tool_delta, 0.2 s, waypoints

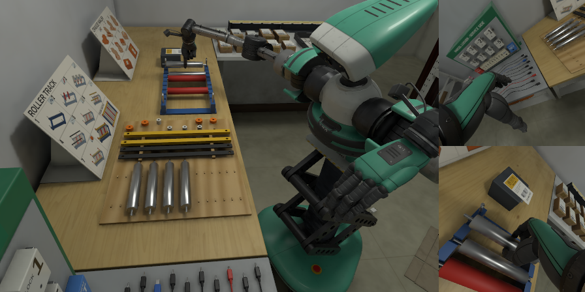R -147 634 1481, 2 98 -18, -11 18 98, 11, tips 21 30 124, 15 68 125, 6 45 63, -10 43 56, -22 42 51. L 274 408 371, 0 100 0, 96 0 28, 96, tips 15 12 123, 21 -106 124, 4 -106 125, -13 -107 122, -28 -104 102. Base. Camera 710, 3 62 78, 100 -4 0

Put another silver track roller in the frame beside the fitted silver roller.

R496499502504499502489t499519494i504478493m500500500r500500500l500500500 L500500500 B500500500
